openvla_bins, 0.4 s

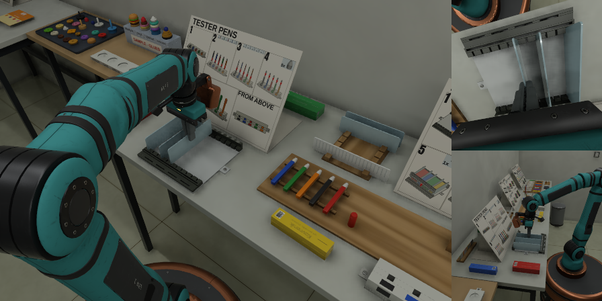R -103 -44 1033, 5 73 68, -76 -41 50, 2. Base. Camera 734, -5 -73 -68

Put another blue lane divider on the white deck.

130 134 131 128 128 128 0 128 128 128
